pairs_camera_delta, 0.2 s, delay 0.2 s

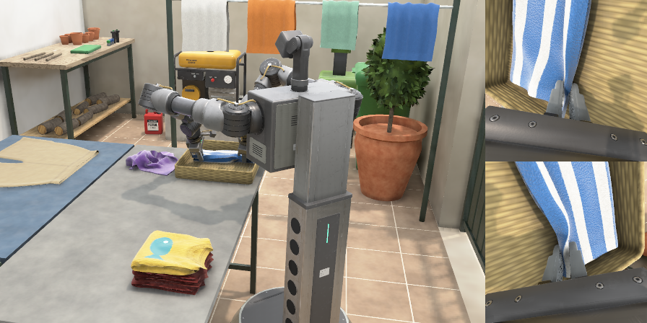R 10 -16 2432, -3 64 77, 21 -75 63, 12. L -194 -21 2441, 16 66 73, -11 75 -65, 11. Base. Camera 923, 1 -93 -37

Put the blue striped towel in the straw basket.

R: position x=-1 y=-1 z=-9 rotation rx=-4.0 ry=-0.3 rz=+0.5 grip=+22 | L: position x=-1 y=-3 z=-7 rotation rx=-4.1 ry=-0.2 rz=+1.2 grip=+25 | base forward=+0 left=+0 turn_left=+0.0
